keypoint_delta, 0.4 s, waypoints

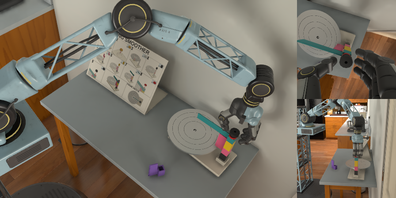R 397 984 703, -3 100 -1, 88 2 -47, 49, tips 0 -39 175, 30 33 178, 0 33 178, -30 34 178. Base. Camera 2026, 4 76 65, 100 -6 0

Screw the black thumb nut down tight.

R500499501507500489495500510t500506499i500499500m500499500r500499500 B500500500
